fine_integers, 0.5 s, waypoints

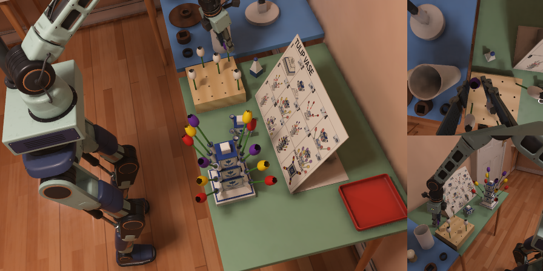R 606 245 94, 18 9 -98, 39 -92 -1, 35. Base. Camera 437 -905 1212, 1 57 -82, 97 -20 -13
60556,24486,9388,-30169,-6125,-3011,3463,0,0,0

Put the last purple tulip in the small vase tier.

60558,24484,10194,-30165,-6121,-3026,2176,4,0,0
